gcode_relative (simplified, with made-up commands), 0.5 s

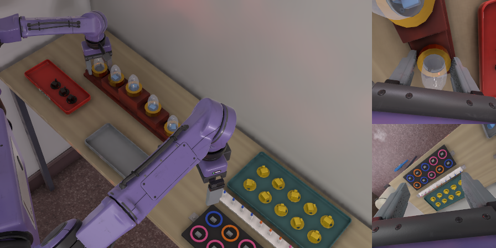R 520 -212 415, 0 0 -100, 0 100 0, 94. L 436 534 51, 0 0 -100, -100 2 0, 62. Base. Camera 260 -685 1323, 24 55 -80, 94 -35 5

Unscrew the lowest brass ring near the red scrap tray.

T2 G91 G1 X0.0 Y0.2 Z0.5 A0.0 B-0.1 C-59.1 S62.4
